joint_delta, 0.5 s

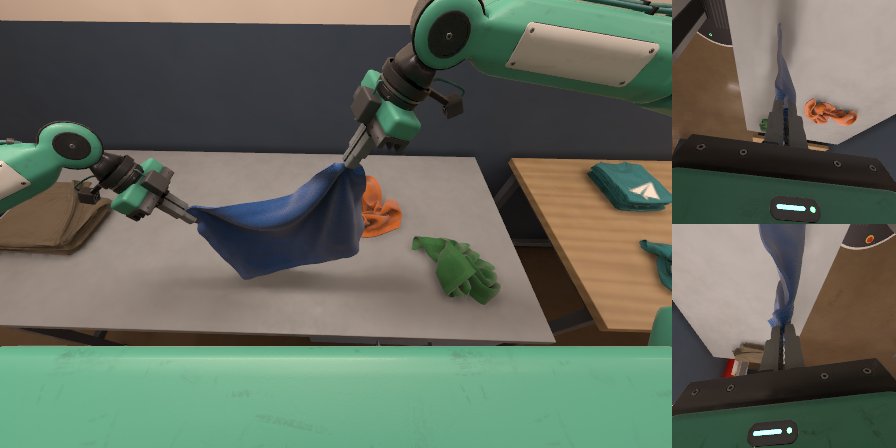R joints 104 38 -87 117 110 -69 -28, 470 -26 1252, -1 45 -89, -95 -27 -13, 4. L joints 61 78 -63 119 109 -74 -54, 458 317 1104, -2 -50 -87, 100 -1 -1, 3. Torso joints 758. Base. Head 0 54. Camera 128 2 1539, 58 0 -81, 0 -100 0

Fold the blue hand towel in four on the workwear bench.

R461453461495440598622502 L552524528454456355472497 B500500500
